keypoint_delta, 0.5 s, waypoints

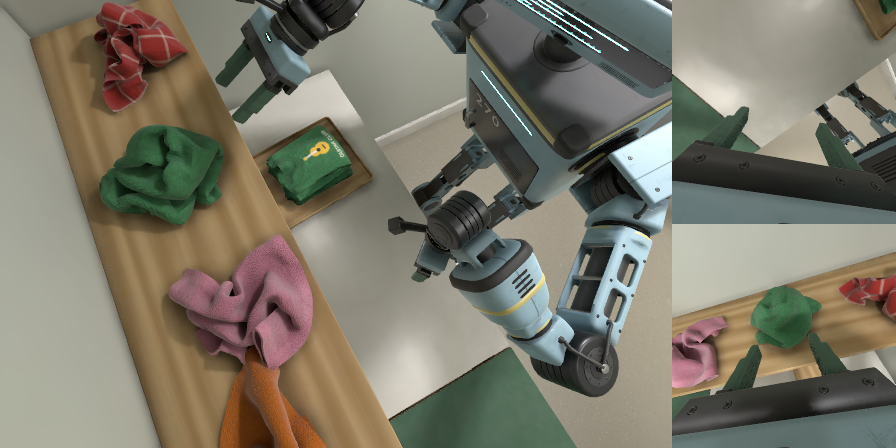R -156 474 384, -73 58 -36, -43 1 90, 66. L 189 744 207, 0 100 2, 42 -2 91, 94. Base. Camera 1044, 0 94 35, 100 0 0

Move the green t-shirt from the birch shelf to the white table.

R495507474496500509504500492 L500500500499499501502499500 B500500500
